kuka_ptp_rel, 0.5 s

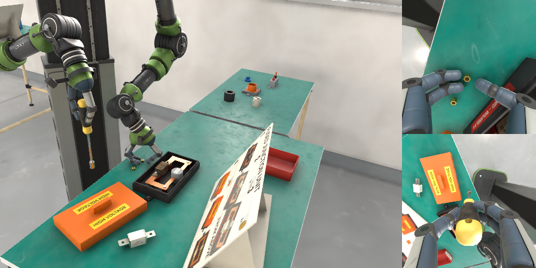R joints -43 -25 141 -18 -80 -155, 297 -64 266, 0 0 -100, -96 -27 0, 22, tips 0 -21 145, 12 16 146, -12 20 145. L joints -57 -26 96 -36 -89 -58, 218 130 -1, 1 0 -100, 54 84 0, 20, tips 0 19 128, 12 -20 130, -12 -16 130. Torso joints 838. Base. Camera 1154 -188 685, -75 44 -49, 48 87 6

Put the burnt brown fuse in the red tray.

R: GRIP(7.2)
L: PTP_REL {A1 2.04, A2 -3.79, A3 12.39, A4 -2.11, A5 -2.69, A6 -10.74}
L: GRIP(40.7)
L: SET_thumb({thumb_x 0.0, thumb_y 12.6, thumb_z 2.1})
L: SET_index({index_x 0.0, index_y -8.1, index_z 1.2})
L: SET_middle({middle_x 0.0, middle_y -12.2, middle_z 1.4})
